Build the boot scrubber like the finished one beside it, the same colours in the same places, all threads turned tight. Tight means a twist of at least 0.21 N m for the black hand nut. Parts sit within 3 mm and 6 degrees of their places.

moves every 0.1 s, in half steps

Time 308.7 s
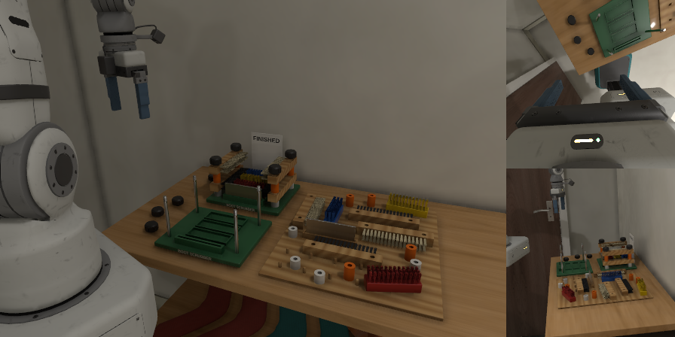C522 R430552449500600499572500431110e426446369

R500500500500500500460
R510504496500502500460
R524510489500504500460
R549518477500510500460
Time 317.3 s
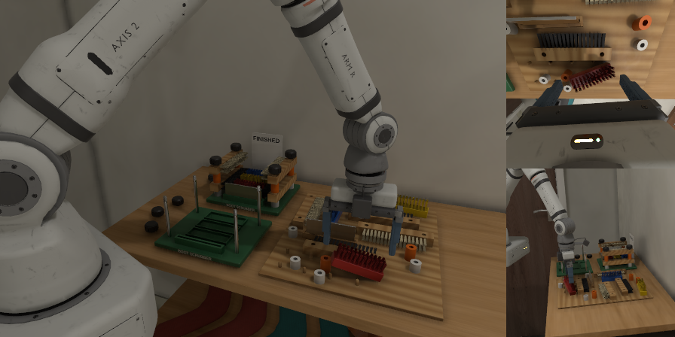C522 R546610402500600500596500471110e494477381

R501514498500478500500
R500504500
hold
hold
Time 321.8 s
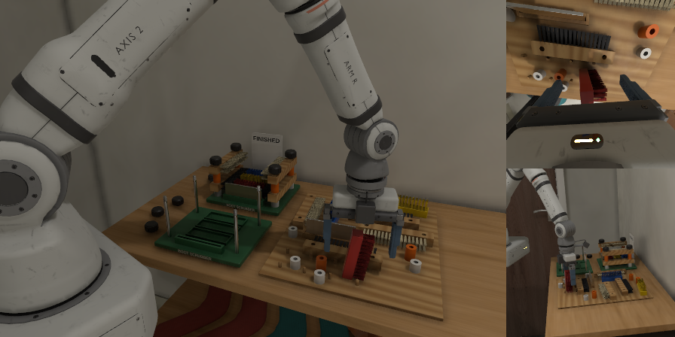C522 R546612402499600500598501480110e495478381

hold
hold
hold
R498484499
R494464498
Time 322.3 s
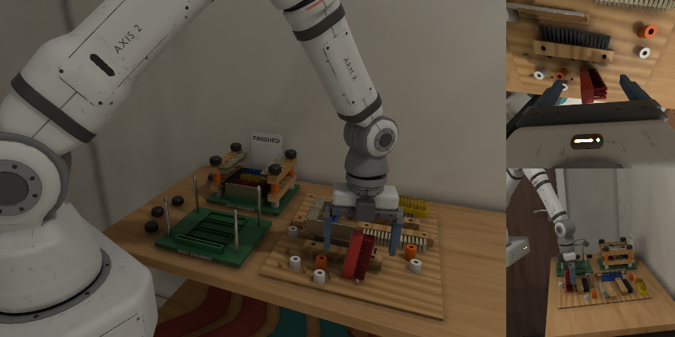C522 R546611402499600500598501480110e494477381

R480444491
R463430484
R453424482
R451424481500498500500
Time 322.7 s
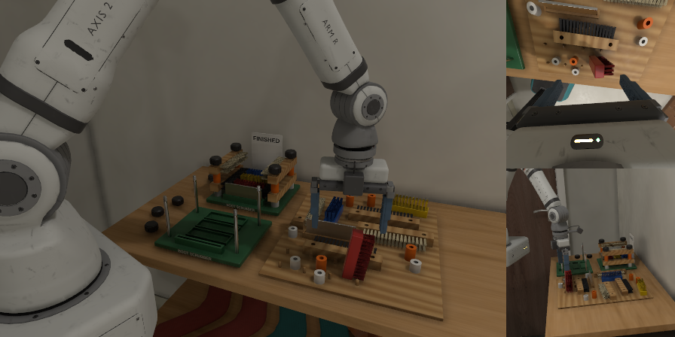C522 R538594398500600500598500480110e483466377

R455436483
R462450486
R472468490
R482484492
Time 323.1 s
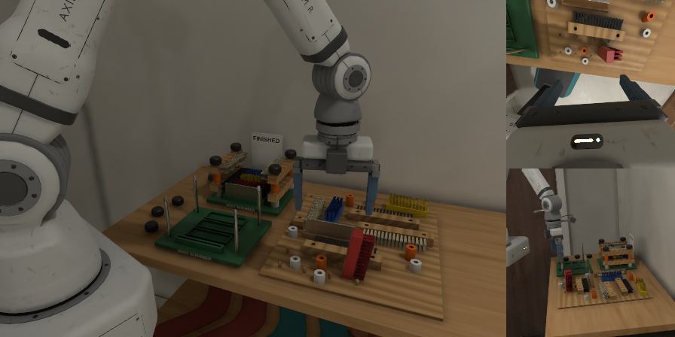C522 R531585396500600500598500481110e472458372

R491494496
hold
hold
R507500499490514502460
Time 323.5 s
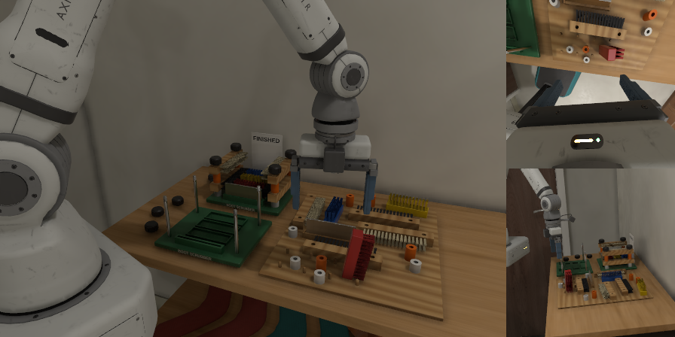C522 R530584395500600500598500481110e471457372

R516498498482530506460
R523500501477540508460
R525502502474544511460
R525502502472548514460
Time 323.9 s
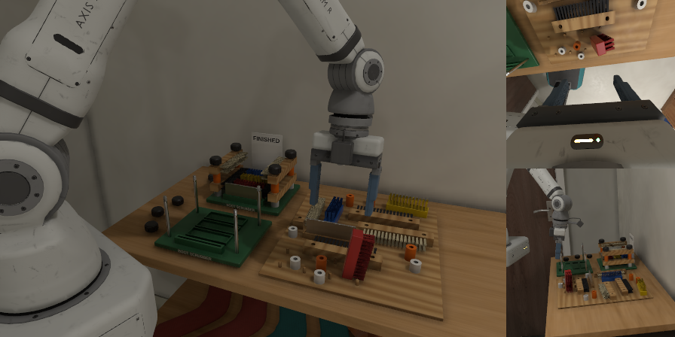C522 R534584395492599485589500455086e477462377

R523504503472550519460
R522506505476550520467
R519508506478548521500
R517510505481548524500
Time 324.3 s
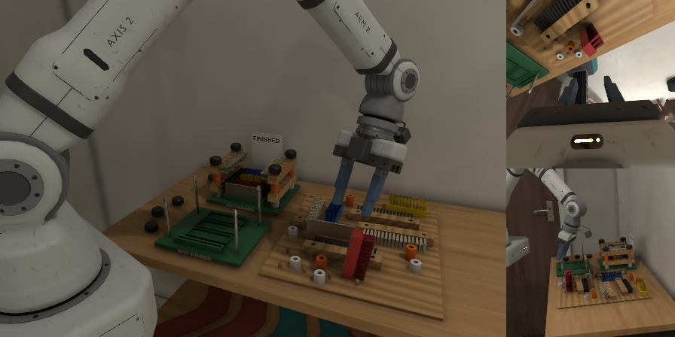C522 R539585396470592473566500425050e490474382

R517514507482550527500
R517516507486550529500
R512518507487548529500
R508520508491548531500
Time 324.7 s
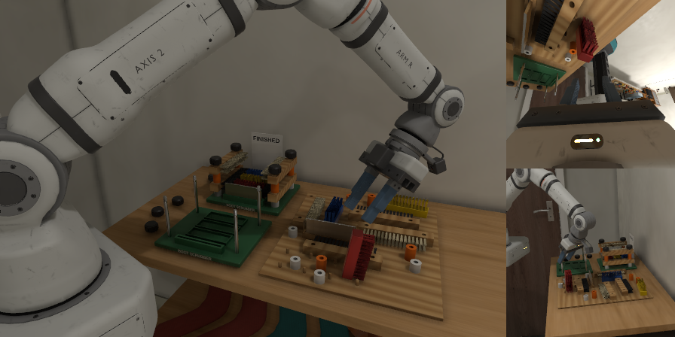C522 R543589398443579479534500406044e504490383

R506524511493550532500
R504524510496548531500
R501524509500546530500
R499520508502542527500
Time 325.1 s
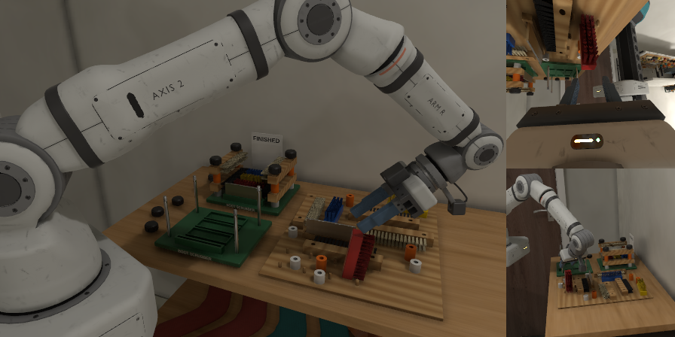C522 R543594401422562501499500400044e514505379

R499516506502534520500
R498510506503520512500
hold
R500500500
